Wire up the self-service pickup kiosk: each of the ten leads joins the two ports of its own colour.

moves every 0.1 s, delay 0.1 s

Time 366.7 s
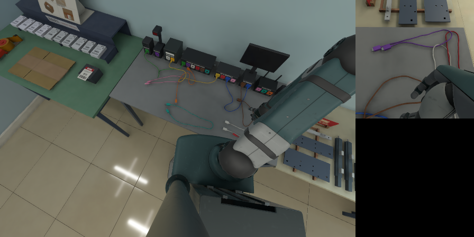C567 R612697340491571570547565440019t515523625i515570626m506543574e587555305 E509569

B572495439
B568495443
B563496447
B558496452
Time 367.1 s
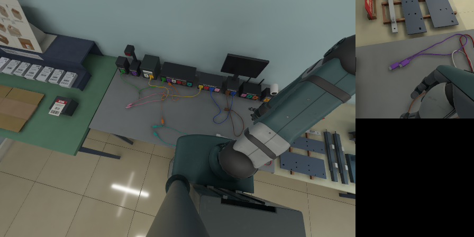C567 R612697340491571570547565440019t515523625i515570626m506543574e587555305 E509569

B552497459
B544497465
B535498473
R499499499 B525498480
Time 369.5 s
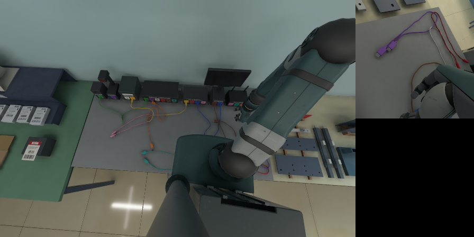C567 R587699338479586547512550414019t515523625i515570626m506543574e578555315 E509569

R489500498493502503500
R479501499488503504500
R469504500483504504500
R466507499480504503500
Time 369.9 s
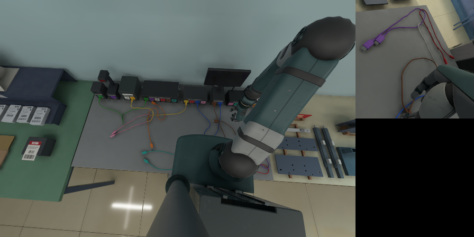C567 R580700337477590536507538408019t515523625i515570626m506543574e574556319 E509569

R471509498482503502500
R479508499487501500500
R489506499493500500500
R494504499495500500500
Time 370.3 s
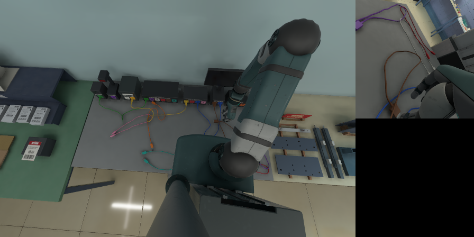C567 R569703336476596516503517401019t515523625i515570626m506543574e567563328 E509569

R488509499492500499500
R480516500487500498500
R481520500489500498500
R489519500493500498500
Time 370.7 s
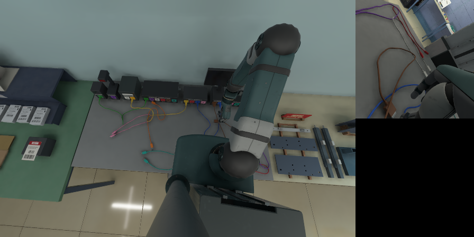C567 R563708335478598502503503400019t515523625i515570626m506543574e563569334 E509569

R497514499
R500511499
R501507500
hold
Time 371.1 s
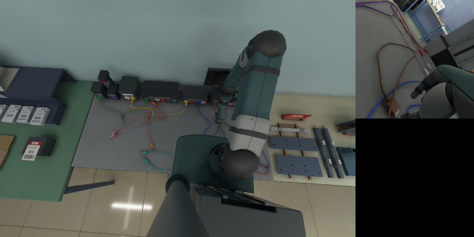C567 R561714335479598499503499400019t515523625i515570626m506543574e561577338 E509569

hold
hold
R498501500
R497503500500500499500
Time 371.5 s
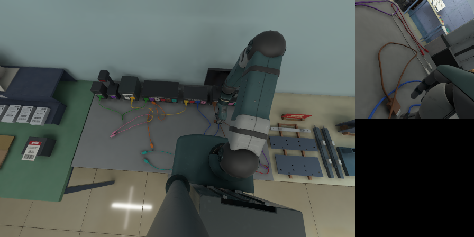C567 R561714335479598499503500400019t515523625i515570626m506543574e561577339 E509569

R496506500500500498500
R495508500500501498500
R496511500500501498500
R498512500
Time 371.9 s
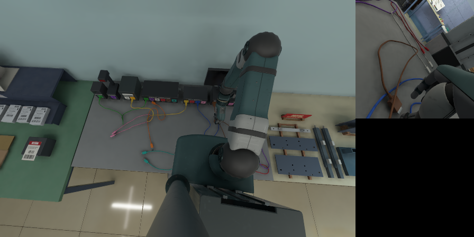C567 R559717335482598499502499400019t515523625i515570626m506543574e559579340 E509569

R499508499
R500504499
R502505500
R504509500500502500500
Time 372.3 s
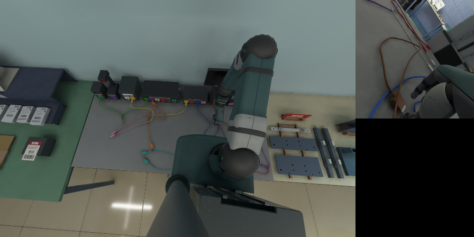C567 R559720335482598499502499400019t515523625i515570626m506543574e559582341 E509569

R508509500500503500500
R510507499500504500500
R511503499501504500500
R510502499501504500500
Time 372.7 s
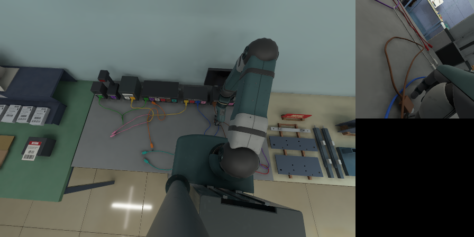C567 R562723335482598500497499400019t515523625i515570626m506543574e562585341 E509569

hold
hold
Rt501501500
Rt501507500i500495500
hold
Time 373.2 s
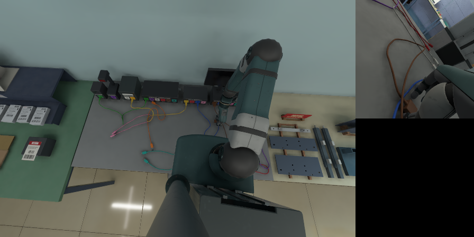C567 R565723335482598501495500400019t515523625i515570626m506543574e565585341 E509569

R500501500t501507500i500494500
Rt500506500i500494500
Rt500506500i500494500
Rt501506499i501493499
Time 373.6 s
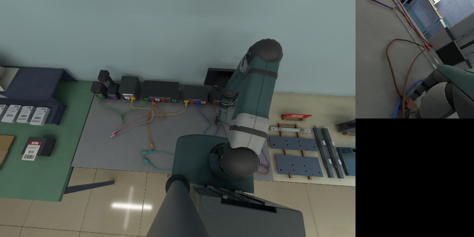C567 R565723335482598501495500400009t515530625i515565626m506543574e565585341 E509569

Rt501503499i501496499
Rt501508498i501491498m500500499
R500501501500500500500t501512496i502486496m500500497
Rt501515496i502483495
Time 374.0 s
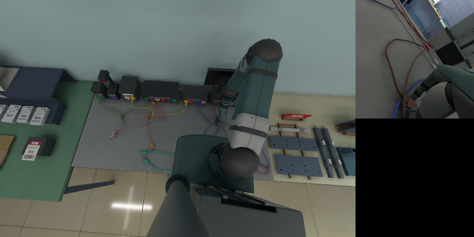C567 R565723335482598501495500400006t515532625i515563626m506543574e565585341 E509569

Rm500500497
Rm500500497
Ri503484495m500500497
Rm500500497
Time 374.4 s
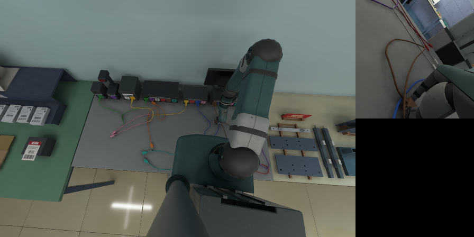C567 R565723335482598501495500400005t515533625i515562626m506544570e565586341 E509569

hold
R496500500500499500500t501515495m500500497
R490499501500496500500
R484497502500494500500t501513496i501486496m500500497
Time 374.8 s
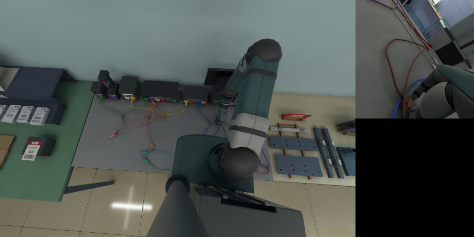C567 R563723335482598500496499400005t515533625i516562626m506544566e564585341 E509569

R481494502500493500500t501509497i501490497m500500497
R481490501500493500500t501508498i501491498m500501498
R484484501500494500500m500501500
R490485501500496500500
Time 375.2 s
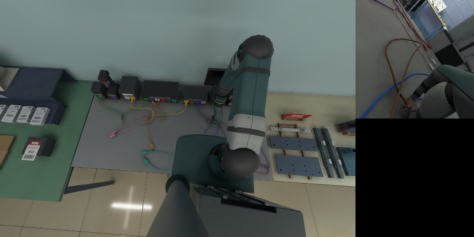C567 R556720335483599499506500400006t515532625i515562626m507544563e557583342 E509569

R496492500500498501500m500500501
R500491500
R501480502
R503470503500501500500
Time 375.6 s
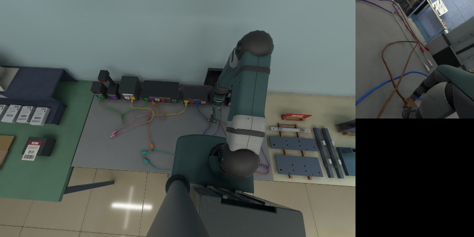C567 R554716335482598498509500400006t515532625i515562626m507544564e554579341 E509569

R507466503500503500500
R508473503
R505487501
R505490501502499503500i501490497m500500501
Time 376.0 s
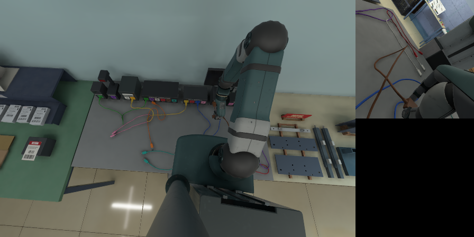C567 R556703337482598499506500400006t515532625i515562626m507544564e555568335 E509569

R512482502507495507500t501511497i502489496
R517477503513490510500t501512497i502488496m500500499
R516483501516485511500t501511497i502490497m500501498
R513491502517482511500t500509498i501492498m500500499
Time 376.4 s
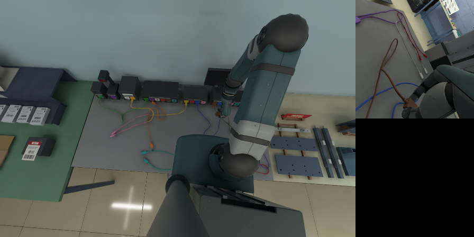C567 R561696338472596509515514402006t515532625i516562626m507544564e559561329 E509569

R510496502517480509500m500500501
R509498501516480507500
R507499501513482505500
R505500501509487503500
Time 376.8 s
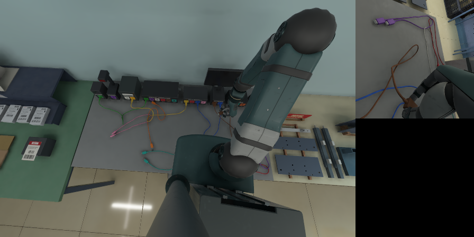C567 R565694339456588520537538415006t515532625i515562626m507545564e563554322 E509569

hold
R501500501505493501500
R504501502510486502500
R506501501513479502500
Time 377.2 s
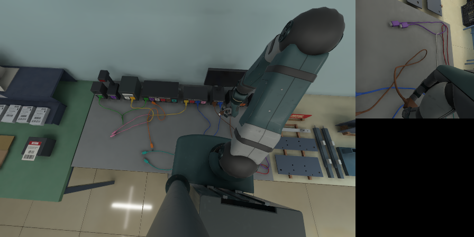C567 R566694339451584522547547425006t515532625i515562626m507545564e565552320 E509569

R507502501515476501500
R507503502515474499500
R506503503514474498500
R505503503513474496500t501508498
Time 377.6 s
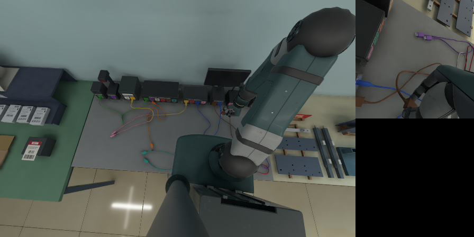C567 R569695340443580520568559456006t515532625i515563626m507545564e567551317 E509569

R505503503512474495500
R505504502511474494500
R504504502511473493500m500500501
R504504502510474492500t501510497i501490497
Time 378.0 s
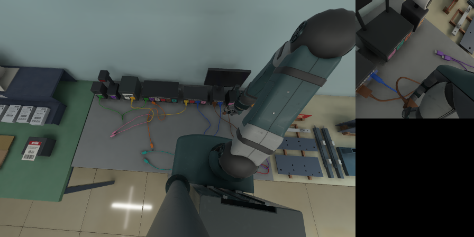C567 R571697341443581512581558495006t515532625i515562626m507545565e569551316 E509569

R503504502509474491500t501511497i502488497m500500499
R502505502509474490500t501512496i502487496
R502505503508474489500t501514496i502486496
R502504502508474488500t501515495i502485495m500501499
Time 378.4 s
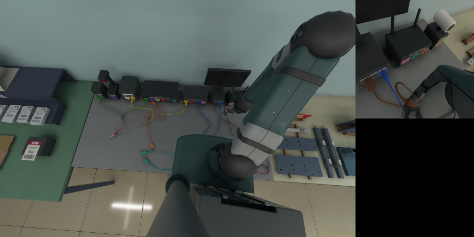C567 R573699341451587503583545533006t515533625i515562626m507545564e570553317 E509569

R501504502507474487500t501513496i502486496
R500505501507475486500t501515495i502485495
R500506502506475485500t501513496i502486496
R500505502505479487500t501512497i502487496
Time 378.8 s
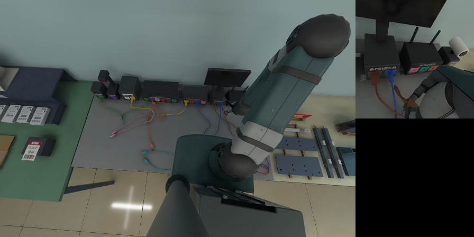C567 R574701342469595497571525565006t515533625i515562626m507545563e571556320 E509569

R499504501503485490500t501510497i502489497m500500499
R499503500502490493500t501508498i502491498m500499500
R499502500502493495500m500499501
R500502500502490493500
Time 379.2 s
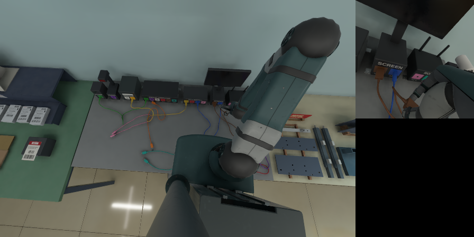C567 R574703342483598496559513580006t515533625i516563626m507545563e572559323 E509569

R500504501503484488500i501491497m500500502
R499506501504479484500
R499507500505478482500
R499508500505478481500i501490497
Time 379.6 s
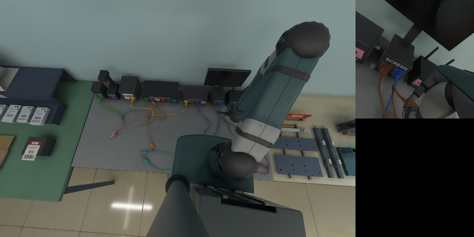C567 R575704342502600499539501592006t515532625i516563626m507545565e572563326 E509569

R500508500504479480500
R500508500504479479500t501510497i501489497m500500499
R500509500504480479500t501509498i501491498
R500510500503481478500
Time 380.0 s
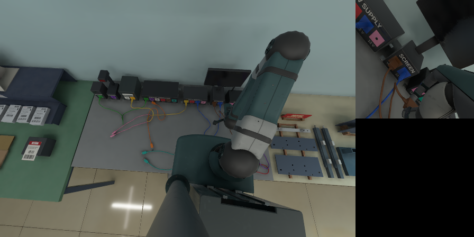C567 R576707343529595509508488599006t515532625i515562626m507545565e573574333 E509569

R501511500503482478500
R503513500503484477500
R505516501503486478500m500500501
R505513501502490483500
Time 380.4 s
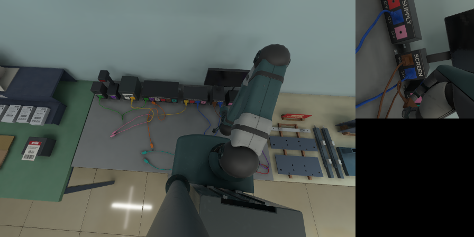C567 R578712343554581523480486597006t515532625i515563626m507545564e573589339 E509569

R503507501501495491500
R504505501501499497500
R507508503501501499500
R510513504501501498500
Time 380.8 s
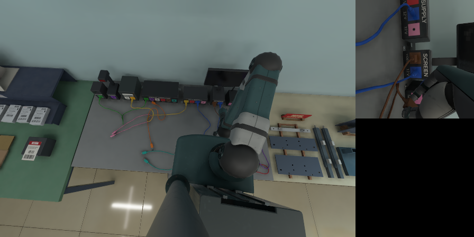C567 R580715344562574528472488595006t515532625i515563626m507545565e574598341 E509569

R511515505501501496500
R509512504501500496500
hold
R503503501500500498500
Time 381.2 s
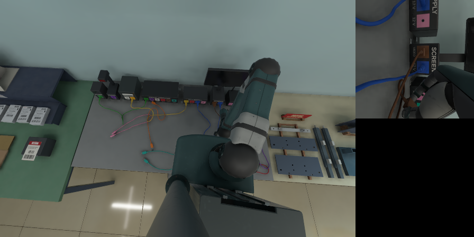C567 R584720346565570528472488595006t515532625i515563626m507545565e577604341 E509569

R506506502501500497500
R509508503502500495500
R509507504501500495500
R508505504501500496500
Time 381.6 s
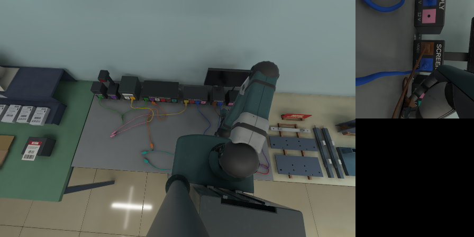C567 R587722347569567529471487595006t515532625i515563626m507545565e578608340 E509569

R507503504
R505502502
R503501501500500499500t501510497i502489497
Rt501511497i502487496m500500499
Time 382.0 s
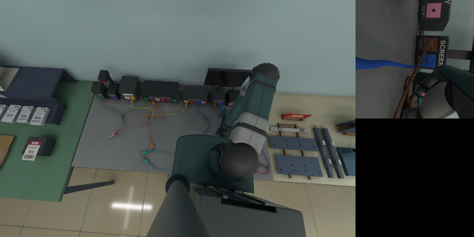C567 R589723348571564530471488595006t515533625i515563626m507545565e580609340 E509569

Rt501512497i502486496
Rt501513496i502485495m500500498
Rt501512497i502486496m499500500
R500501501t501506498i501493498m499500502
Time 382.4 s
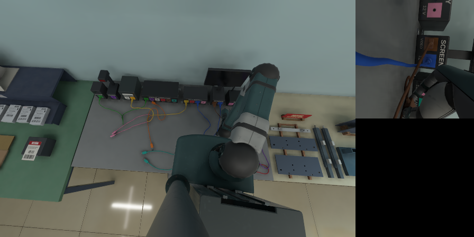C567 R589723348571564530471488595006t514533625i515562626m507545563e580610340 E509569

Rt501499499i500499499m500499507
Rt501497499i500502499m500499509
Rt501496500
Rm500500505
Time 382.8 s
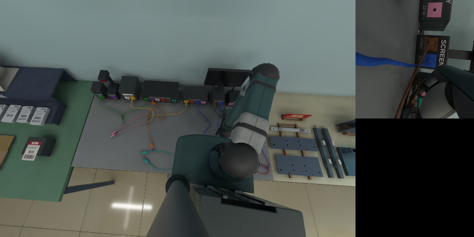C567 R589723348571564530471488595008t514531624i515565626m506543571e580610340 E509569

Rm500500502
R501500500t502497501
Rt501503500i500495500
Rt501504500
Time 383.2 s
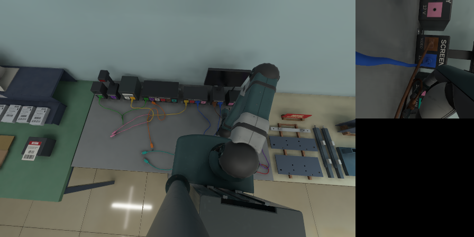C567 R590723348571564530471488595009t514530624i515565625m507543574e580610340 E509569

Rt501500500i500499500
Rt501506499i501493498m500500499
Rt502511497i502488496m500500497
Rt502515496i502485495
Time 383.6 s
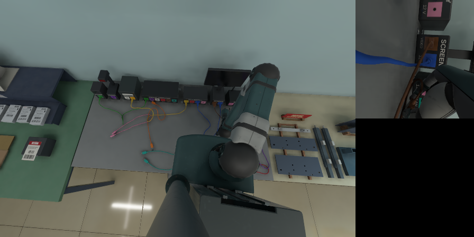C567 R590723348571564530471488595007t514531624i515563626m507543574e580610340 E509569

Rm500500497
Ri502487496m500500497
Rm500500497
Rm500500497
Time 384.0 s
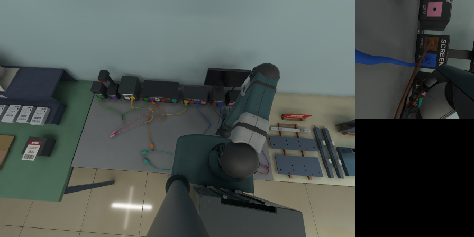C567 R590723348571564530471488595006t514532624i515562625m507543570e580610340 E509569

hold
R500497500t503519494i503482494m500500497
R500491500t503520493i503481493m500500497
R498484501499499501500m500500497
R493477503496498502500m500501498
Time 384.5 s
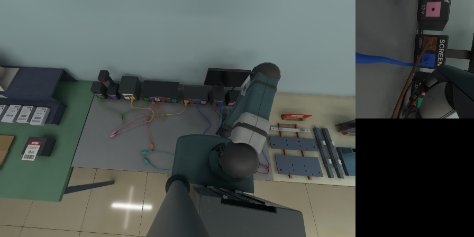C567 R590722348571564530471488595005t514532624i515561625m507544566e580608339 E509569

R484473505490495504500
R473471507484491506500
R466472508480489507500
R464474508479489507500
